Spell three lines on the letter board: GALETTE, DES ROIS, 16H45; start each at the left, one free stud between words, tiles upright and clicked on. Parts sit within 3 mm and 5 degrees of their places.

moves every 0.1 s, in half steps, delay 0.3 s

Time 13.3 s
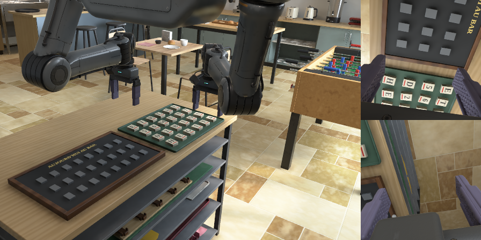C524 R529624536500600500583500444094e539575446 L452619541500600500417500556094e414568460

hold
B502498502
B506495508
B511489515
B517484523
B523479531
B528474538
B533470544
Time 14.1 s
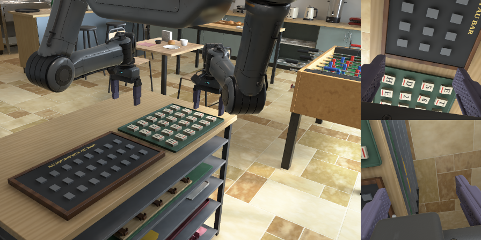C524 R531624539500600500586500448094e545575450 L454619541500600500415500552094e420568459

B537466549
B542463555
B545461559
B548458563
B550456566
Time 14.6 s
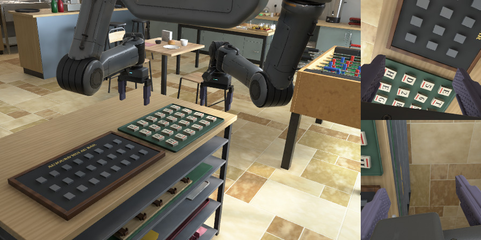C524 R538624551500600500592500462094e563575463 L461619541500600500408500538094e438568455

B551456567
B552455568
B552455569
B552455569
B551456567
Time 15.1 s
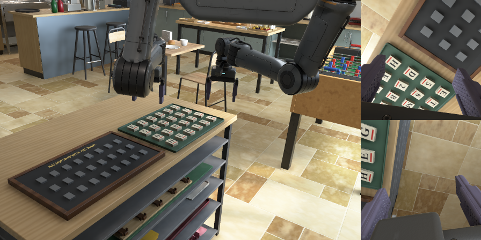C524 R546624573500600500599500486094e591575493 L474619544500600500401500514094e472568455

B549457564
B547459561
B544462557
B540465552
B535469547
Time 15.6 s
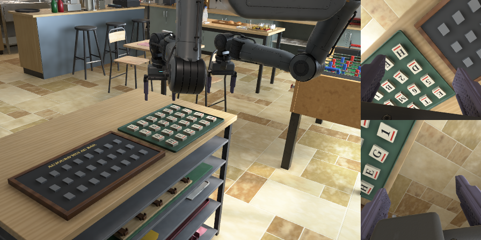C524 R547624597500600500599500512094e611575532 L485619551500600500401500488094e506568464

B530472541
B525477534
B520481527
B514486520
B509492512
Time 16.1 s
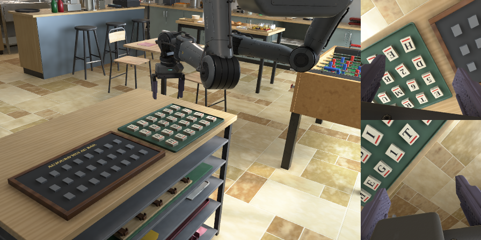C524 R544624614500600500595500530094e620575563 L491619557500600500405500470094e529568477

B503497505
hold
hold
hold
hold
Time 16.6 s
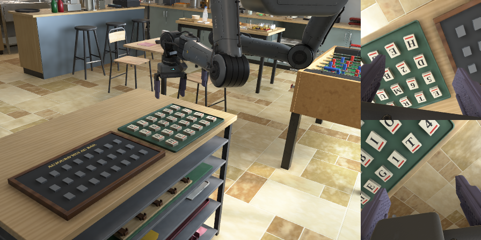C524 R542624619500600500594500535094e621575574 L493619559500600500406500465094e536568482

hold
R507500514500504500500 L507500511500510500466
R517498532502510501500 L515500526500524500500
R528498554502514501500 L530500548500538500500
R538498567500518503500 L542500566500550500500
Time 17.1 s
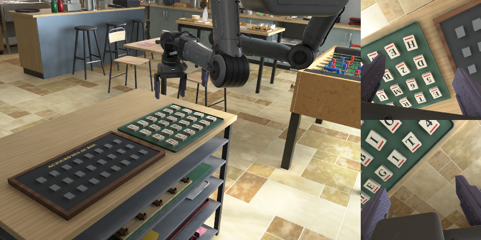C524 R543624619500600500594500534094e621575574 L493619560500600500405500468094e536569482

R544498572502522504500 L547498578500556500500
R549498569503522503500 L552496582501556498500
R552496569502522501500 L552498582501556498500
R553496567502522501500 L550502580501556498500
R558498565504520501500 L544508570500554500500
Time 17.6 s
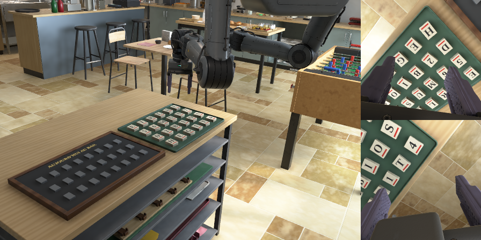C524 R554623637498600502599502517094e624575577 L505619577499600500401500514060e526573491

R561498561504520501500 L537514556500552500500
R563498559503522503500 L525514539501542498500
R564498558503522503500 L513512521501528498500
R569498552503520500500 L506508508500514500500
R572498548503520500500
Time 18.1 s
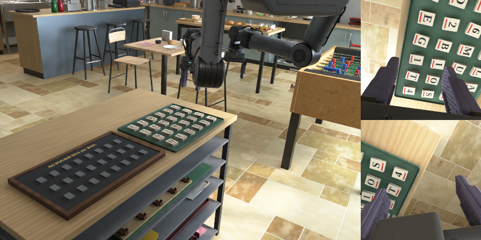C524 R568623653497600504600503499094e627575580 L515621594499600500418500557060e524576504

R574498545500522500500
R575498541500522500500
R578498538500522500500
R577498532500520500500
R561498524501516498500
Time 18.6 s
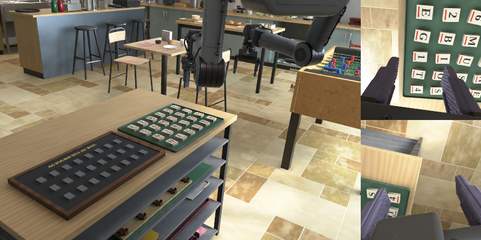C524 R588622667497600506597505478094e631575583 L516622596500600500423500564060e525577506

R543498514501510498500
R521500507500506500500
hold
hold
R500500500
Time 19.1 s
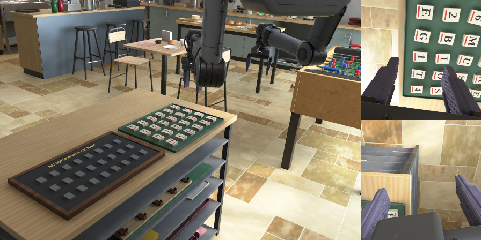C524 R604621674498600507593505464094e634575585 L516622596500600500423500564060e525577506

hold
R500506500e500506500 L500506500e500506500
R500516500e500516500 L500516500e500516500
R498528499e500528500 L500528500e500528500
R498538499e500536500 L500538500e500536500
R500546500e500540500 L500546500e500540500
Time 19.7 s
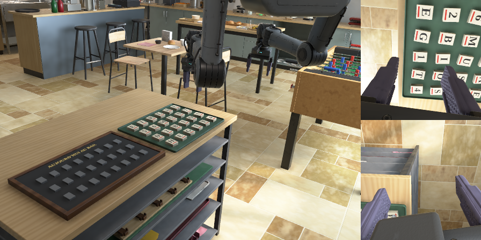C524 R605623674498600507593505463094e635576585 L516624596500600500423500564060e525578506

R502548501e500540500 L500548500e501540498
R500544500e500540500 L500544500e501540498
R500538500e500540500 L500538500e500540500
R500538500e501540498 L500538500e500540500
R500540500e501540498 L500540500e500540500
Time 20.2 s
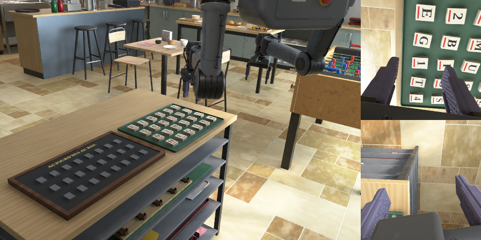C524 R604635674498600507593505463094e634587585 L516636596500600500423500564060e525589506

R500542500e500540500 L500542500e500540500
R500538500e500540500 L500538500e500540500
R500538500e500540500 L500538500e500540500
R500540500e500540500 L500538500e500540500
R500540500e500540500 L500540500e500540500
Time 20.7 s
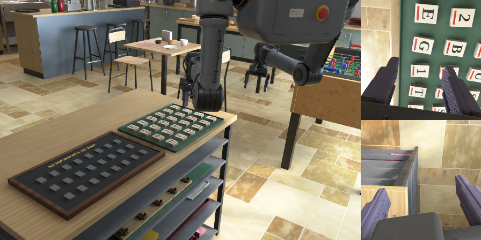C524 R604647674498600507593505463094e634598585 L516647596500600500423500564060e525600506

R500538500e500540500 L500538500e500540500
R500538500e500540500 L500538500e500540500
R500540500e500540500 L500540500e500540500
R500542500e500540500 L500542500e500540500
R500538500e500540500 L500538500e500540500
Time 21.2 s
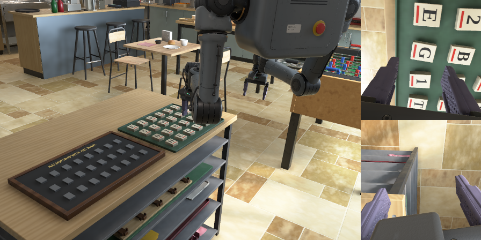C524 R604656674498600507593505463094e634607585 L516657596500600500423500564060e525609506

R500530500e502540501 L500530500e499540502
R500520500e502534501 L500520500e497534500
Le497516500
R500502500 L499502502
hold
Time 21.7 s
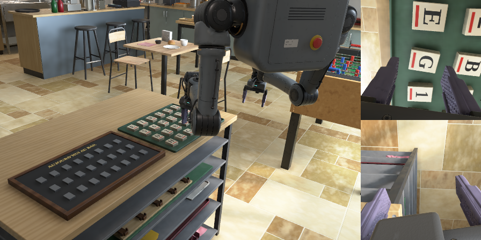C524 R604667674498600507593505463094e635620585 L516667596500600500423500564060e525622506

hold
hold
L499518502
L496534505
L499542504501502498500
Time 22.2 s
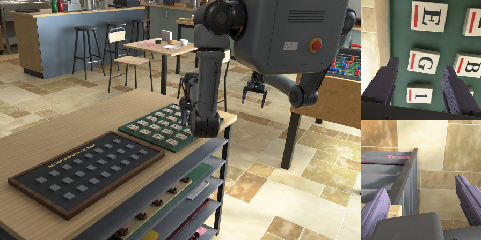C524 R604667674498600507593505463094e635620585 L516667596500600500423500564060e525622506

L500540503501502498483
L500526500500500500500
L499510502
L499504502
hold
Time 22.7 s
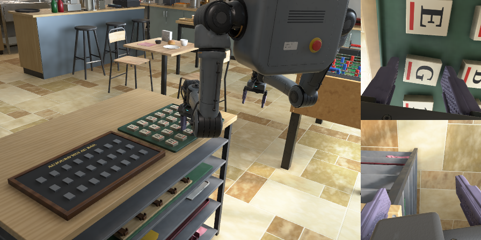C524 R604667674498600507593505463094e635620585 L516676597500600500424500565060e527622507

hold
hold
L501502498500500500497
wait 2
L500484500
L497466497
L481444485
L463432470
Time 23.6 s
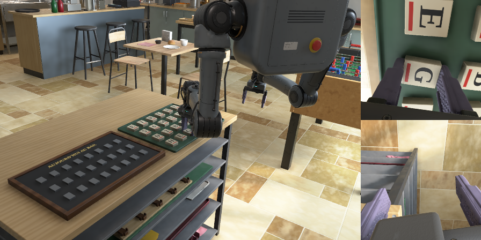C524 R604667674498600507593505463094e635620585 L516677597500600500424500565046e527622507

L443448450500498500500
L428472436
L421488430
L419498428499498502500e529492474
L418502430e528494484
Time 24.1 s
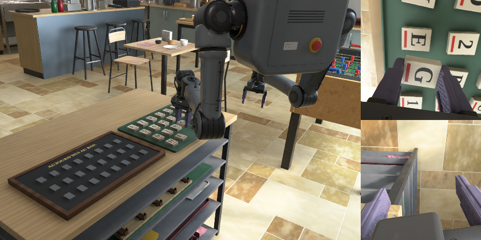C524 R604667674498600507593505463094e635620585 L506663588500600501423500564046e528622503

L418502430499498502500e530496499
L418500430e528498510
L418500430500498500500e519502521
L416502429e510504529
L416502429499498502500e499506533
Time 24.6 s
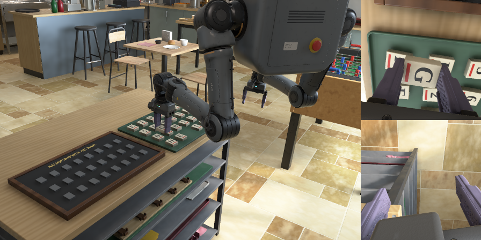C524 R604667674498600507593505463094e635620585 L484662569501600500422500563046e538620498

L418500430
L418500430499498502500
L415500430499496502500
L415502430
L415502430
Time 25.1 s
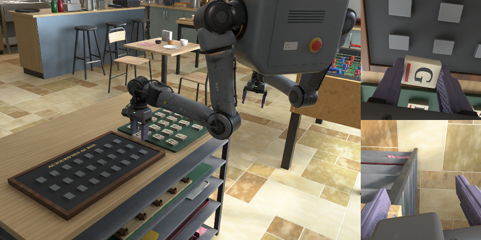C524 R604667674498600507593505463094e635620585 L461662549501600501421500562046e541621507

L417500431
L418500430500498500500
L416500429
L418500430499498502500
L417500431499498502500
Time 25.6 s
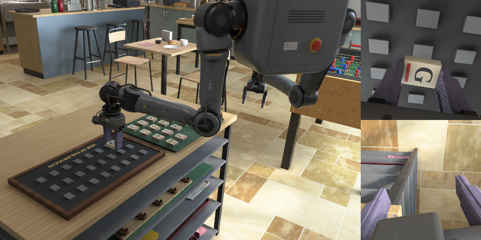C524 R604667674498600507593505463094e635620585 L439662530501600501420500560046e528623515

L418500430499498502500
L418498430499498502500
L418498430499498502500
L418500430
L419504428499498502500
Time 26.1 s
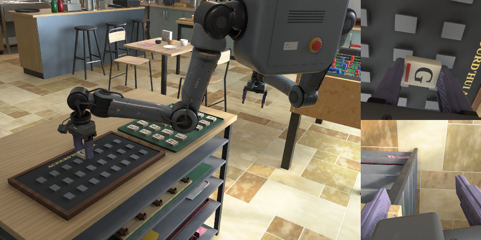C524 R604667674498600507593505463094e635620585 L416662510501600500419500559046e507621516

L421508430500498500490
L430516440500498500500
L443526453499498502500
L469530472
L492528491499498502500
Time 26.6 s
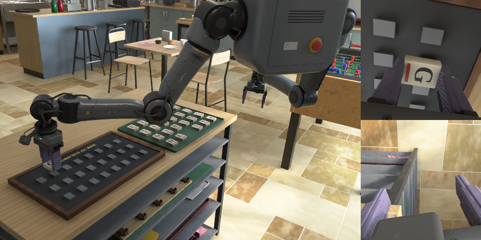C524 R604667674498600507593505463094e635620585 L394663491501600501418501557046e484612511

L502518501
hold
L498500499
hold
hold
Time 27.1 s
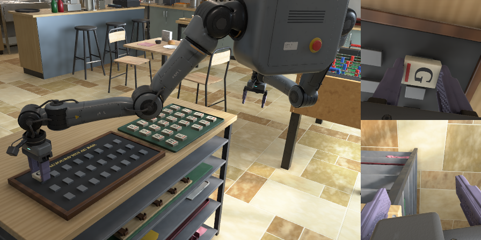C524 R605667674498600507593505463094e635620585 L388669486500600500417500556045e475605507

hold
L502506501500498500500
L503510500
L503514500
L503518500
L506524499
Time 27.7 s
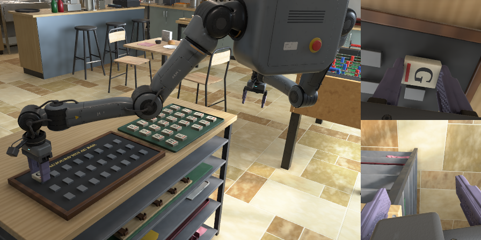C524 R604667674498600507593505463094e635620585 L388670486500600500417500555045e475605507

L513530503
L520532504500500500500
L525538505
L526540506
hold
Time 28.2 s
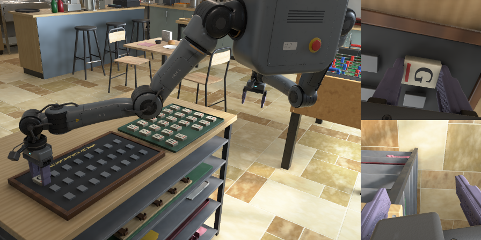C524 R603667674497600507593505463094e635620585 L388673486500600500417500555045e476606507

hold
hold
L514520501
L504504501501500498515
L503500500
L503498500
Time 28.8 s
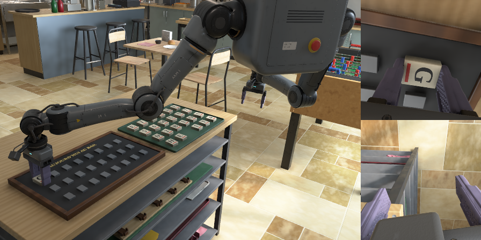C524 R603667674497600507593505463094e635620585 L388673485499600500417499555045e477607507

hold
hold
L497500500
L497498500
L500484500
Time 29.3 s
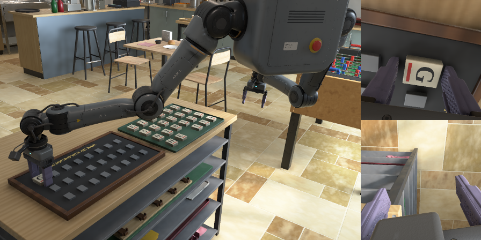C524 R605667674498600507593505463094e635620585 L388673485500600500417499555060e476606507

L505468507
L520460532
L534462562
L548476583498498499500
L554490591
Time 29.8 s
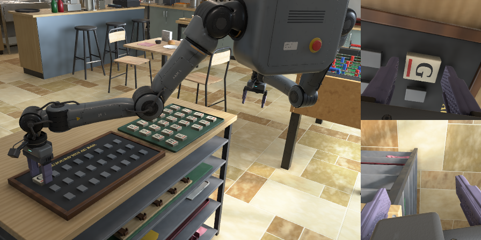C524 R604667674498600507593505463094e635620585 L388670486499600500417499555060e476606507

L554500591
L553502593
L553500596501498498500e550522518
L555500594e547518512
L554502591e545514511
